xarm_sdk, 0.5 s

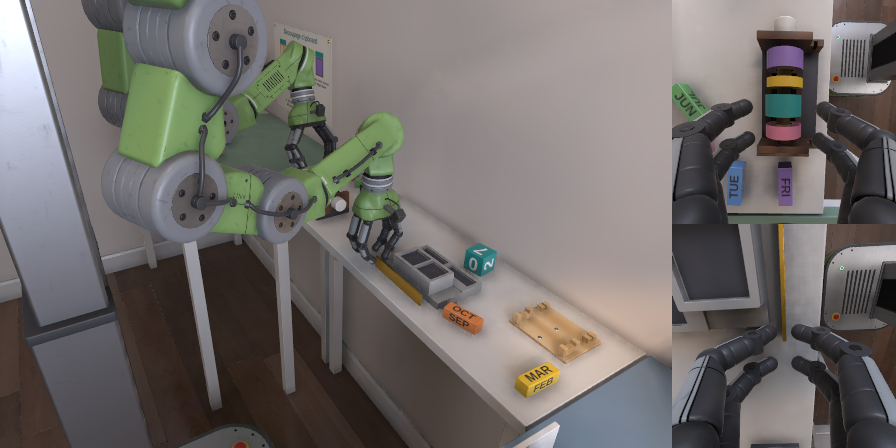R 438 -40 30, 1 0 -100, -100 2 -1, 13, tips 19 -14 146, 18 15 147, -18 15 147, -18 -15 146. L 475 297 104, 0 -35 -94, -100 0 0, 60, tips 18 38 146, 18 -38 147, -18 -38 147, -18 38 147. Base. Camera -67 -750 586, 44 75 -49, 87 -50 1
right.set_servo_cartesian([438.0, -39.6, 29.9, -179.6, -0.3, -91.2])
right.set_gripper_position(88)
right.move_thumb(18.6, -13.9, 146.1)
right.move_index(18.4, 15.1, 146.5)
right.move_middle(-18.4, 15.1, 146.5)
right.move_ring(-18.4, -14.8, 146.4)
left.set_servo_cartesian([475.5, 297.3, 104.2, 180.0, -20.2, -90.2])
left.set_gripper_position(407)
left.move_thumb(18.1, 38.0, 146.3)
left.move_index(18.4, -38.4, 146.7)
left.move_middle(-18.4, -38.4, 146.5)
left.move_ring(-18.4, 38.1, 146.9)
base.move(0.0, 0.0, 0.0)

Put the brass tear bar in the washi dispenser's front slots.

right.set_servo_cartesian([437.2, -39.6, 28.1, -179.8, -0.1, -91.2])
right.set_gripper_position(0)
right.move_thumb(18.7, -8.3, 146.4)
right.move_index(18.4, 5.9, 146.6)
right.move_middle(-18.4, 5.9, 146.6)
right.move_ring(-18.4, -5.7, 146.5)
left.set_servo_cartesian([475.6, 297.3, 104.1, 180.0, -20.2, -90.2])
left.set_gripper_position(409)
left.move_thumb(18.1, 38.1, 146.3)
left.move_index(18.4, -38.7, 146.7)
left.move_middle(-18.4, -38.3, 146.6)
left.move_ring(-18.4, 37.4, 146.2)
base.move(0.1, -0.1, 0.0)
